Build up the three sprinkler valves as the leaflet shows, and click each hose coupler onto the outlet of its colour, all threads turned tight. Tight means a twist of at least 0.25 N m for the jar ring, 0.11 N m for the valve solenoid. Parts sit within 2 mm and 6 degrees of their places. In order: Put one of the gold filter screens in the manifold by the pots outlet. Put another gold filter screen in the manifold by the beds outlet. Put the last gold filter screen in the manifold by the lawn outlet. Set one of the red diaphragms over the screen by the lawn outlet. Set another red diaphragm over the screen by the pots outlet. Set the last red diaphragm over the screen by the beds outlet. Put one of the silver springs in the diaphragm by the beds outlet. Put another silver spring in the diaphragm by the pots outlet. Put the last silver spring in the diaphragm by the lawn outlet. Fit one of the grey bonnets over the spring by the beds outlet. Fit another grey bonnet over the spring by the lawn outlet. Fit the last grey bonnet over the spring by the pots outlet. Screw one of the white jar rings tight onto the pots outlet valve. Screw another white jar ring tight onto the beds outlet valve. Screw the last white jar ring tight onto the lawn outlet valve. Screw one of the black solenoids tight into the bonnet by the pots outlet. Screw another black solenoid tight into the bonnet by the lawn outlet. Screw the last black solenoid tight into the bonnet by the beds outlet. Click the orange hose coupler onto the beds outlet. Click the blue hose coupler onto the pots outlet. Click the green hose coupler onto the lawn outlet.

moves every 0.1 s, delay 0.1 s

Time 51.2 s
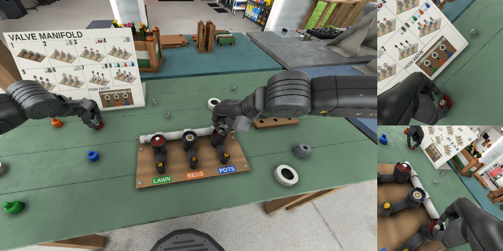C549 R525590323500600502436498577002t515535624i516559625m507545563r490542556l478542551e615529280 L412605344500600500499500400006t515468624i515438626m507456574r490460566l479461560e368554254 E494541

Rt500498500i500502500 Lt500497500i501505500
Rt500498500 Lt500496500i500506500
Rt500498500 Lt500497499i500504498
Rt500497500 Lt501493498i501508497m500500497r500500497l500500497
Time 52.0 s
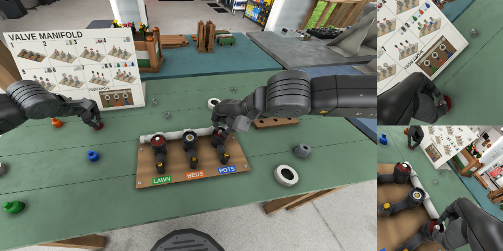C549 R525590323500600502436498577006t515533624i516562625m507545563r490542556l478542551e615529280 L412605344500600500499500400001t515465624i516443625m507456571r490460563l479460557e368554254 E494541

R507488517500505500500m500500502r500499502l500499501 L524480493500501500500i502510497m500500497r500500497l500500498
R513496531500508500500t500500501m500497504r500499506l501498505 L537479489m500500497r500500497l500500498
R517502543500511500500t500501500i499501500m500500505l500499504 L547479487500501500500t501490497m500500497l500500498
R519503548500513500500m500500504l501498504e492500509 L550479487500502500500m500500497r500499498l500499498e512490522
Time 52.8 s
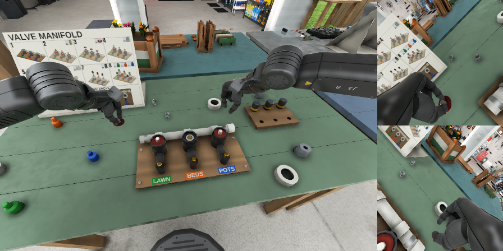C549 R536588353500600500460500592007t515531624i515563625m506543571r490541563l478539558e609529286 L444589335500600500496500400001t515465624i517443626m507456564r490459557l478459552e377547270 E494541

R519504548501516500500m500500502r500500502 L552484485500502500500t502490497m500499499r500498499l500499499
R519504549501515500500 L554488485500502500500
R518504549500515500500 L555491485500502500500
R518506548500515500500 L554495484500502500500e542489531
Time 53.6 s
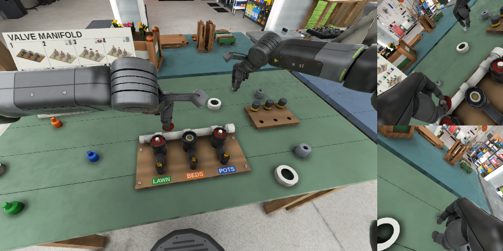C549 R552594393500600499501501600007t515531624i515563625m506543574r490540566l478539559e589535302 L489582322500600500490500400001t515465624i517443626m507455562r490457556l478458551e409538294 E494541

R509509528501507499500 L531504490
R505509515501504500500 L516509494500501499500
R501505506501502500500 L505507497
hold
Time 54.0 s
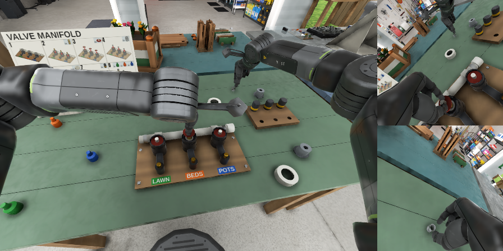C549 R556598403500600499510501600007t515531624i515563625m506543574r490541566l478539559e582539306 L500584319500600500489500401001t515465624i517443626m507455562r490457556l478458551e418539297 E494541

L499499499
hold
hold
hold
hold
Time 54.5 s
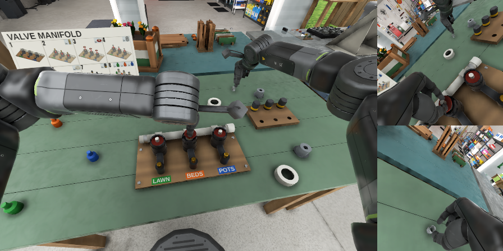C549 R556599404500600500510500599007t515531624i515563625m506543574r490540566l478539559e582540306 L500585319500600500489500401001t515465624i517443626m507455562r490457556l478458551e418539297 E494541

R498498498 L497500499
hold
hold
hold
L499502498502500502500
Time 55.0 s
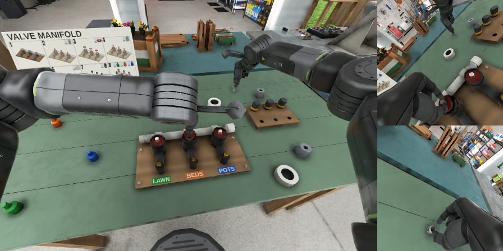C549 R556599404500600500510500599007t515531624i515563625m506543574r490541566l478539559e582540306 L500585319500600500489500401001t515465624i517443626m507455562r490457556l478458551e417540297 E494541

L500505498503500502500
L500506498
L499506499
L499506499
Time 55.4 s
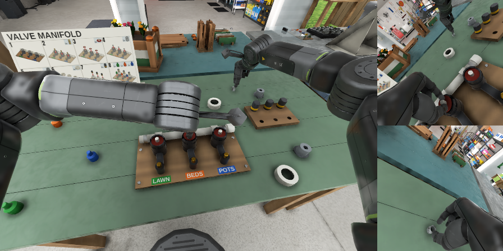C549 R556599404500600500510500599007t515531624i515563625m506543574r490540566l478539559e582540306 L500588319499600502489502401001t515465624i517443626m507455562r490457556l478458551e418540297 E494541

L499506499
hold
hold
hold
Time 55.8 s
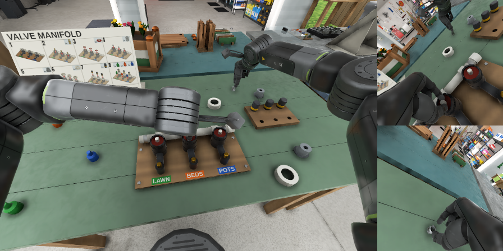C549 R556599404500600500510500599007t515531624i515563625m506543574r490541566l478539559e582540306 L500590319499600503489502401001t515465624i517443626m507455562r490457556l478458551e418542297 E494541

Lt502492498i501507498
Lt501497499i500502499
Lt500501500i500499500
Lt500502500
Lt500502500i500499500
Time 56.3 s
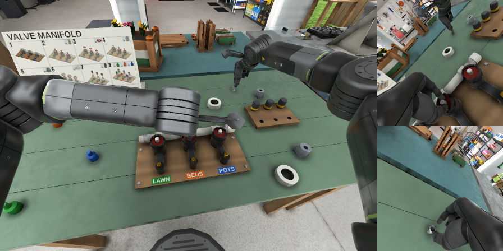C549 R556599404500600500510500599007t515531624i515563625m506543574r490541566l478539559e582540306 L500590319499600503489502401003t515466624i516442626m507455562r490457556l478458551e418542297 E494541

Lt500503500i500498500
Lt500504500i500497500
hold
hold
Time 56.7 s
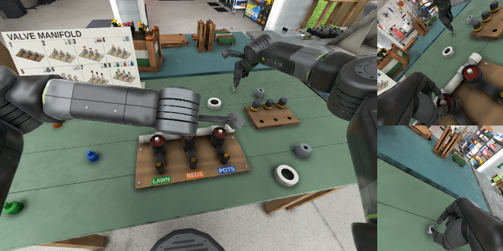C549 R556599404500600500510500599007t515531624i515563625m506543574r490541566l478539559e582540306 L500590319499600503489502401006t515468624i517439626m507455562r490457556l478458551e418542297 E494541

Lt500504501
hold
Lt500505501
L499498499i499499500
L499491500t500505501
L497485503t500505501
L489490516t500501500i500499500m500500502r500501502l500501501e490493495
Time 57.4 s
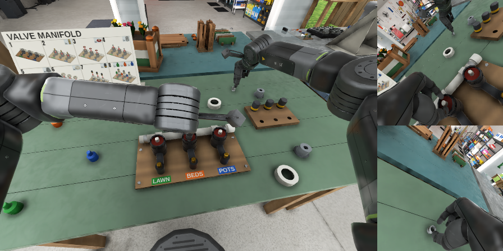C549 R556599404500600500510500599007t515531624i515563625m506543574r490541566l478539559e582540306 L500588319499600502489502401010t515472624i516438626m507455562r490457556l478458551e418541297 E494541

L480499531t500497500l501503503e481500493
R498499499 L473506541m500501507r500502506l501502505
L471509544499500500500i499500500m500501508r500501504l500501503
L471510546l500499504
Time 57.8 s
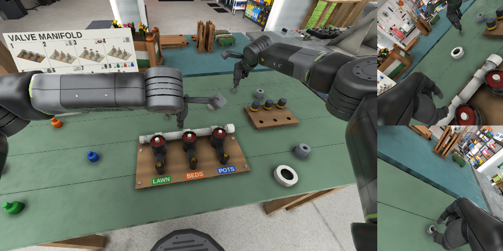C549 R556599404500600500510500599007t515531624i515563625m506543574r490541566l478539559e582540306 L490589335498600502489501401008t515470625i516437626m507456569r490459561l478460555e410543295 E494541

L472512544499500499500m499499503r500500502l500501504
L474514540m499500502l501501504
L477515535r500500502e494510498
L483515525r500500502
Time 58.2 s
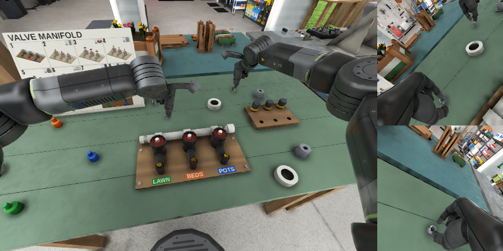C549 R556599404500600500510500599007t515531624i515563625m506543574r490541566l478539559e582540306 L481594351499600500489500401008t515470625i515437626m506456572r490459563l479461559e406547293 E494541

L490513514m500500501r500500502
L495508505500499500500m500500502r500500502
hold
hold
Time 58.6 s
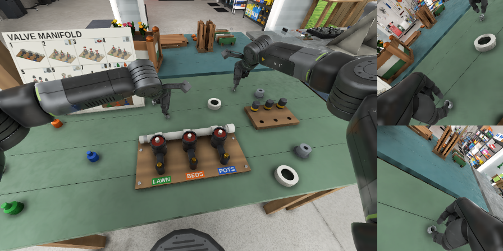C549 R556599404500600500510500599007t515531624i515563625m506543574r490541566l478539559e582540306 L477599357499600500490500401008t515470625i515437626m506456574r490459565l479461559e405549293 E494541

hold
hold
L500499499
L501499499
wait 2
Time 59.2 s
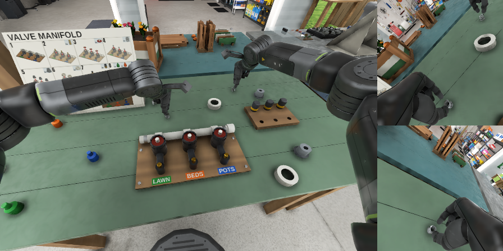C549 R556599404500600500510500599007t515531624i515563625m506543574r490541566l478539559e582540306 L478599356499600500490500401008t515470625i515437626m506456575r490459565l479461559e406550293 E494541

hold
Lt500504500i500495500
Lt500506500i500493500
hold
hold
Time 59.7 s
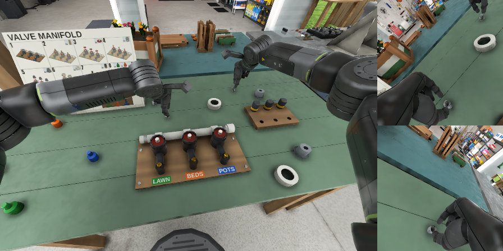C549 R556599404500600500510500599007t515531624i515563625m506543574r490541566l478539559e582540306 L478599357499600500490500401015t515474625i515433626m506456575r490459565l479461559e406550293 E494541

hold
hold
L499502499
L499507499500501499500
L499511499
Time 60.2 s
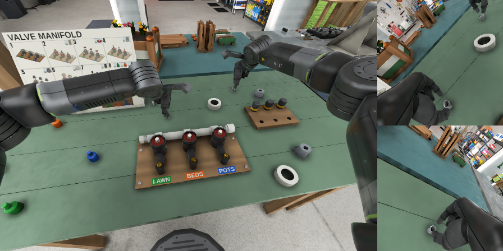C549 R556599404500600500510500599007t515531624i515563625m506543574r490541566l478539559e582540306 L478600357499600500490500401017t515475625i515431626m506456575r490459565l479461559e406550293 E494541

L499512499
L500509499
L500504499
hold
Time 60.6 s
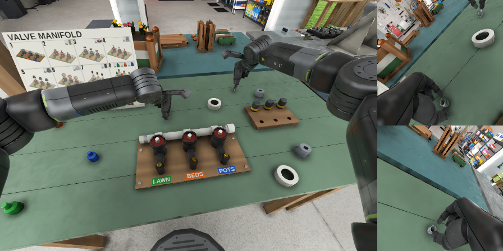C549 R556599404500600500510500599007t515531624i515563625m506543574r490541566l478539559e582540306 L478604357500600500489500401017t515475625i515431626m506456575r490459565l479461559e405553293 E494541

hold
L499499499t500494500i500507500
hold
Lt500494500i500507500
Lt500495500i501507500
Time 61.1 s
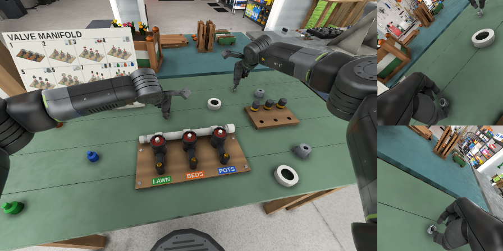C549 R556599404500600500510500599007t515531624i515563625m506543574r490541566l478539559e582540306 L478604357500600500489500401008t515470625i515437626m506456575r490459565l479461559e405553293 E494541

Lt500495500i501507500
Lt500500499i500504499
Lt500495498i500506497m500500499
Lt501490497i501510496m500500497r500500498l500500498
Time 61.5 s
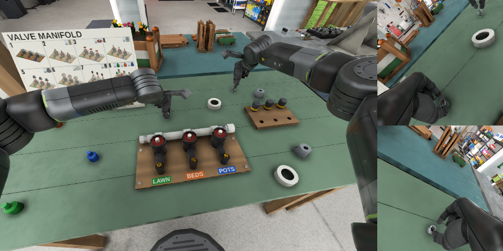C549 R556599404500600500510500599007t515531624i515563625m506543574r490541566l478539559e582540306 L478604357500600500489500401006t515470624i516441626m506456575r490459565l479461559e405553293 E494541

Lt501487496i502510496r500500497l501500497
Lm500500497
L501494497m500500497r500500497l501499497
L503487494t501490497m500500497r500500497
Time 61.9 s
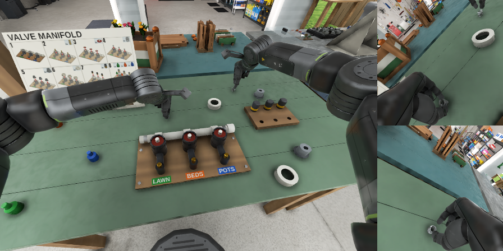C549 R556599404500600500510500599007t515531624i515563625m506543574r490540566l478539559e582540306 L478604356500600500489500401004t515468624i516441625m506456571r490460562l479461556e405553293 E494541

L508478486i501511497m500500497l500500498
L514473475m500500497r500500497l500500498e503484501
L520471465e506481502
L524470459m500500497r500499497l500499498e509481503
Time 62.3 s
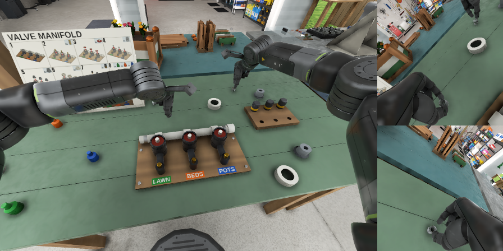C549 R556599404500600500510500599007t515531624i515563625m506543574r490541566l478539559e582540306 L482596350500600500489500401005t515468624i516441626m506455568r491460559l479460554e406549293 E494541

L526471456500500500500e512482504
L527474454e516482505
L526478454m500500497r499499499l500499499e520485506
L525482455500500500500e521486506
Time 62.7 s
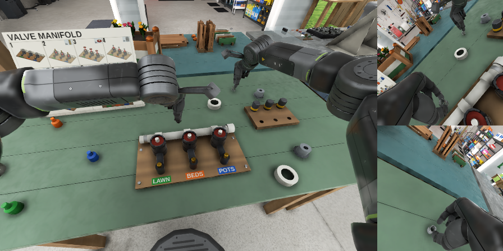C549 R556599404500600500510500599007t515531624i515563625m506543574r490541566l478539559e582540306 L494584329500600501489501401005t515468624i516441626m506455565r490459557l479459552e412539295 E494541

L520491464e519490505
L512502478
L505507490
hold
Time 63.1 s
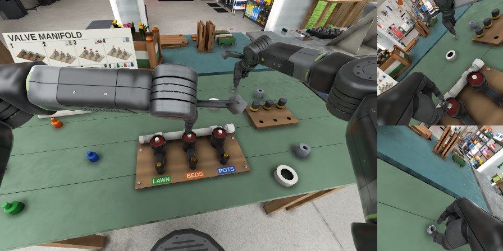C549 R556599404500600500510500599007t515531624i515563625m506543574r490540566l478539559e581540306 L500583320500600501489501401005t515468624i516441626m506455563r490458557l478459552e417537297 E494541

hold
L499499499
hold
Rt500497500i500502500
Rt500493500i500506500
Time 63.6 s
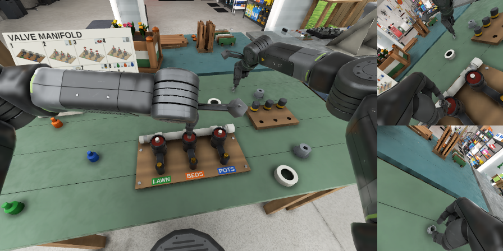C549 R556599404500600500510500599007t515531624i515563625m506543574r490541566l478539559e582540306 L500584319500600501489501401005t515468624i516441626m506455563r490458557l478459552e418538297 E494541

Ri500506500
hold
hold
hold
R499499499
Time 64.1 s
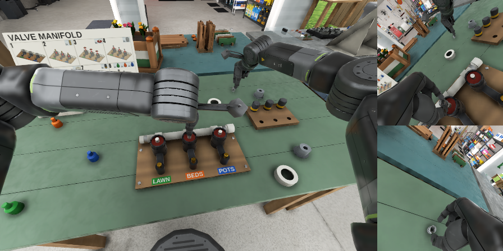C549 R556599404500600500510500599017t515524624i515569625m506544574r490541566l478539559e582540306 L500584319500600501489501401005t515468624i516441626m506455563r490458557l478459552e418538297 E494541

R499504499 L499502499
R499510499 L499505499
R499512499500501500500 L499508499
R499510499 L499508499
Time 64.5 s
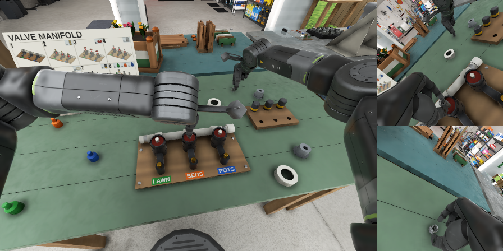C549 R556603404500600500511500599017t515524624i515569625m506544574r490541566l478539559e581542307 L500586319500600501489501401005t515468624i516441626m506455563r490458557l478459552e417539297 E494541

R499505499 L499507498
L499505498500500499500
hold
L499501499
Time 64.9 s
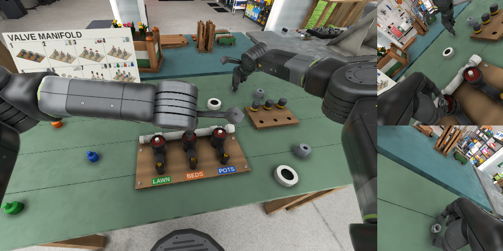C549 R556604404500600500511500599017t515524624i515569625m506544574r490540566l478539559e581543307 L500588319501600500489500401005t515468624i516441626m506455563r490458557l478459552e417541297 E494541

hold
Lt502490497r500499499
hold
Rt500506500i500495500 Lt501495499i501505498
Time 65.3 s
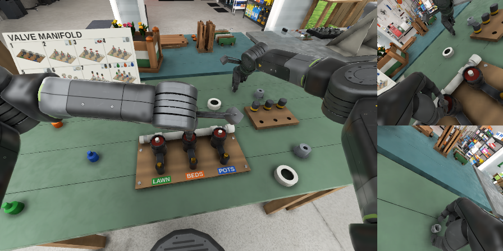C549 R556604404500600500511500599017t515524624i515569625m506544574r490541566l478539559e581543307 L500589319501600500489500401005t515468624i516441626m506455563r490458556l478459551e417541297 E494541

Lt499500500i500500501r500501500
Ri500495500 Lt499501500i500499500
Rt500505500i500495500 Lt500502500i500499500
Rt500504500i500495500 Lt500502500i500498499
